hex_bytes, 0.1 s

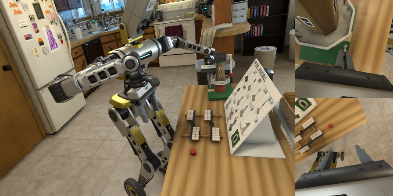R -49 393 677, 17 98 -5, -53 5 -84, 70. L 333 579 1290, -10 90 -42, -97 -1 22, 5. Base. Camera 624, -7 43 90, 99 16 0

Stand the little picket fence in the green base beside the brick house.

8008008008008008005CC800800800800800800FFF800800800
